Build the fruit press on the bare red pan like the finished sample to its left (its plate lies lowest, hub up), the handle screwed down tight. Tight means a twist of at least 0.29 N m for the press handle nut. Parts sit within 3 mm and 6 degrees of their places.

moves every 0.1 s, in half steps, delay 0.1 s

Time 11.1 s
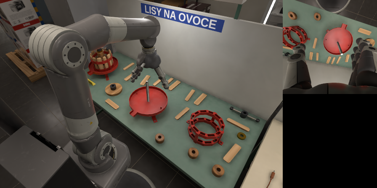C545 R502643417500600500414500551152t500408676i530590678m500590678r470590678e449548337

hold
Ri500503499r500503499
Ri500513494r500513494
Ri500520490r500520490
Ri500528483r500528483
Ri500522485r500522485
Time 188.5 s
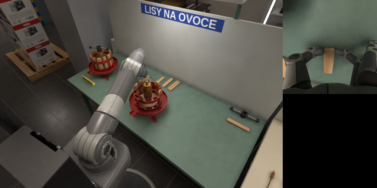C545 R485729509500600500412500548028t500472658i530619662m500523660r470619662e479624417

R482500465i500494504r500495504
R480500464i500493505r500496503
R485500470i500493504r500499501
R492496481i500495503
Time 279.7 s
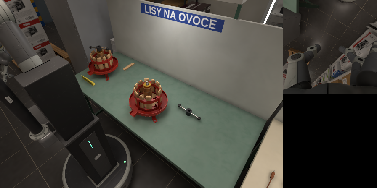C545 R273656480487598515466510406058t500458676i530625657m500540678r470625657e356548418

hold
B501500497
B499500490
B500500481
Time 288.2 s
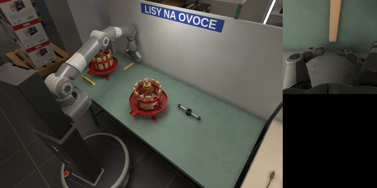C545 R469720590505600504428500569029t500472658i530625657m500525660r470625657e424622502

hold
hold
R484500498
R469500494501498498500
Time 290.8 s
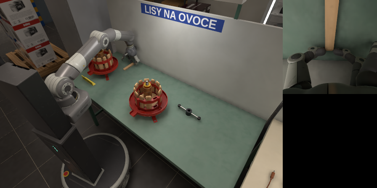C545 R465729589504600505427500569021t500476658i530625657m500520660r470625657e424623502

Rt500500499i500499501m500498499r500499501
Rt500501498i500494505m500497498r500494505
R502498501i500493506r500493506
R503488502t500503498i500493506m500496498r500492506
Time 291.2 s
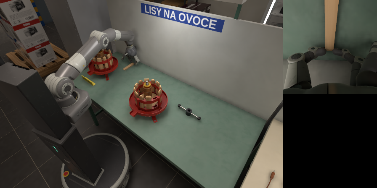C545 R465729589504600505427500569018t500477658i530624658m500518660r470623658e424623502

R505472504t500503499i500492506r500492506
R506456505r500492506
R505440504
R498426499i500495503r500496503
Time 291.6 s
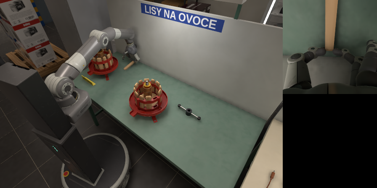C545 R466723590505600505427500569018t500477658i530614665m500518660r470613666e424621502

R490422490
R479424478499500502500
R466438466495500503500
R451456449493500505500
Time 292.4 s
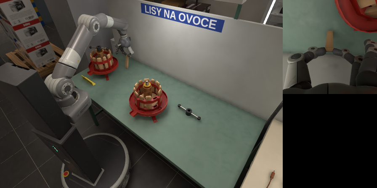C545 R453700576502600502427500568018t500477658i530609668m500518660r470610669e418592491

R490504487
hold
hold
R500504500
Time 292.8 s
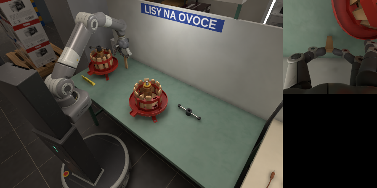C545 R450701573500600501427500568018t500477658i530609668m500518660r470610669e417590489

hold
hold
R502510501t500501499m500498499
R502518501t500500501m500499500
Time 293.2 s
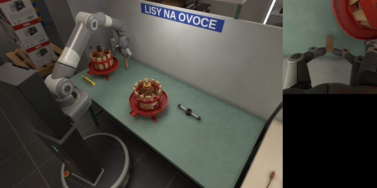C545 R450701573500600501427500568018t500477658i530609668m500518660r470610669e417590489

R502520501t500499500m500501500
R502518501
R503506500
R504492495500502500500m500498500
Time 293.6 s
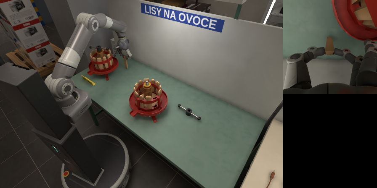C545 R450704573500600500427500568023t500475658i530609668m500521660r470610669e417591490

R507480491500504500500
R512468481500508500500m500497499
R526456451500518500500t500502500m500496499
R542446421500528500500
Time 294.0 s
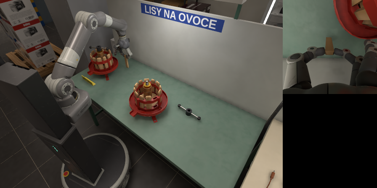C545 R452700571500600500430500571023t500475658i530609668m500521661r470610669e417588488

R550440407500534500500m500496498
R550442407499534502500t500503499m500496498
R549442409499534502500
R550442407497536500500m500496498
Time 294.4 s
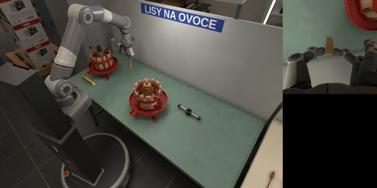C545 R463686549500600501451499587022t500475659i530609668m500520661r470610669e417575475

R550442407497536500500m500495498
R549444409499534502500t500503498
R549444409499534502500t500504498m500495497
R550442407497534500500
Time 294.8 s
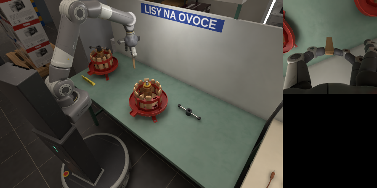C545 R474673529500600501476499597022t500475658i530609668m500520661r470610669e415565461

R549442409497534500500m500494497
R549444409497534500500
R550442407499534502500
R550442407500534500500
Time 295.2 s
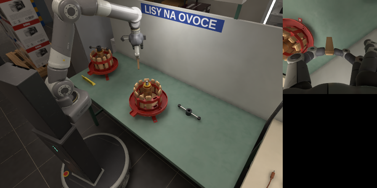C545 R485660508500600500503500600021t500475658i530609668m500520660r470610669e412559451

R549442409498534499500
R549444409497534500500m500493497
R551444410499534502500t500504498
R549446409499534502500
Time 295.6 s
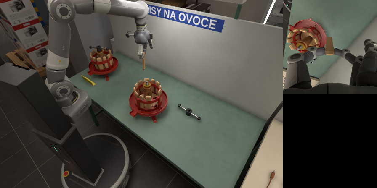C545 R495647488500600500529500596021t500475658i530609668m500520660r470610669e410556443

R547450408499534502500
R542460408498534499500
R535482408498534499500t500504499m500492497
R526502406500534500500
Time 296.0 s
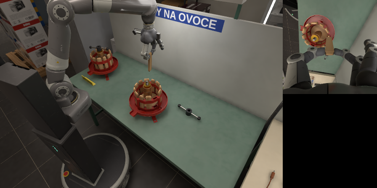C545 R505638467500600500553499585021t500475658i530609668m500520660r470610669e412555438

R516528403499534502500
R508548402499534502500t500505498
R503558406498534499500m500492496
R501560409498532499500
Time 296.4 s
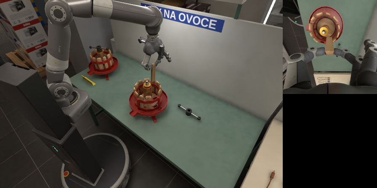C545 R508645445499600500573500568021t500475658i530609668m500520660r470610669e413555434

R500552426500526500500
R500544449500518500500
R499530472498508499500
R500518490498504499500m500491496
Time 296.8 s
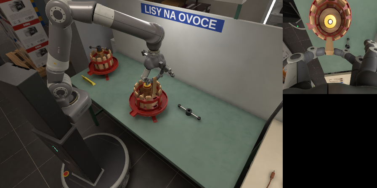C545 R508656431499600500584500554021t500475658i530609668m500520660r470610669e415555431

R500512500
R499508502t500506498
hold
hold
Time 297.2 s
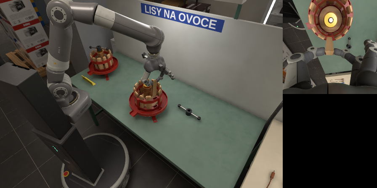C545 R508659430500600500585500553021t500475658i530609668m500520660r470610669e416556431

hold
Rt500506497
R500500500
R501504498m500490495
R504508495
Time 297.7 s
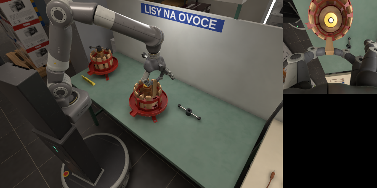C545 R508659430500600500585500553021t500476658i530609668m500520660r470610669e416556431

R505510494501498498500
R505514494
R501518496501500498500
R501520498
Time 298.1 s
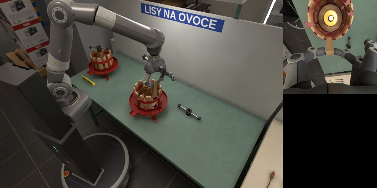C545 R509661429501600500584499554021t500476658i530609668m500520660r470610669e417556431

R500518500
R500514500
hold
Rm500489495
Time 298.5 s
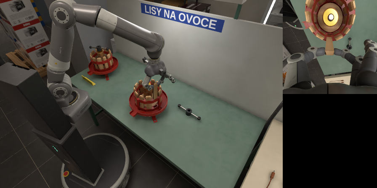C545 R510665429501600501584499554021t500476658i530609668m500520660r470610669e418557432

hold
hold
R499508502498500499500
R498518503497500498500
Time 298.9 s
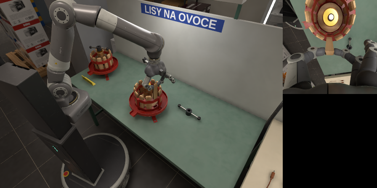C545 R510665429501600501584499554021t500476658i530609668m500520660r470610669e418557432

R498532503497500498500m500489494
R498544503497500498500
R499552502
R499550502
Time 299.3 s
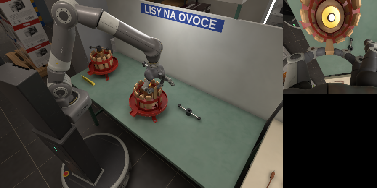C545 R509673430503600498584499554020t500476658i530609668m500520660r470610669e419558433

R500538500
R498526499
R500512500
Rm500488494
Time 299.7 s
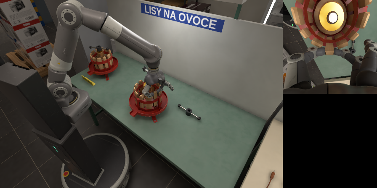C545 R509681430503600498584499554020t500476658i530609668m500519660r470610669e423560434

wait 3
Rt500502497m500493495
Rt500500498m500494495
Rt500500498m500495496
Rt500500499m500497497
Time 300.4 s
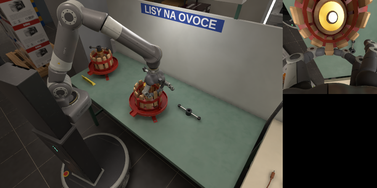C545 R509681430503600498584498554021t500474657i530609668m500519659r470610669e423560434

Rt500500499m500498498
Rm500499498
Rm500500499
Rt500499500
Rm500501500
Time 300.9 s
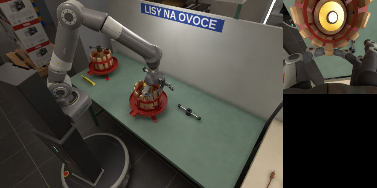C545 R509681430503600498584498554024t500473656i530609668m500520657r470610669e423560434

Rt500499501m500501501
Rm500502501
Rm500503502
Rt500501501i500505497m500504502r500505497
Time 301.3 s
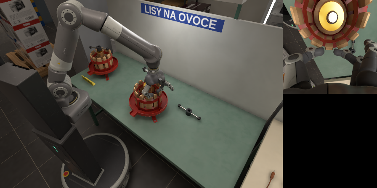C545 R509681430503600498584498554026t500471657i530609668m500521658r470610669e423560434

Ri500510493r500510493
Ri500512492r500511492
Ri500509493
R500496500i500506495r500505496
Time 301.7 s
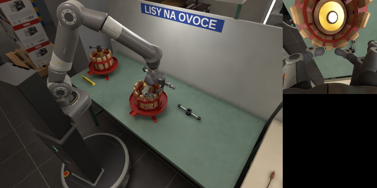C545 R509681430503600498584498554029t500472658i530619661m500524660r470619662e423560434

R500484500r500505496
R500470500i500502498r500504496
R500464500
R499470502i500501499r500503497
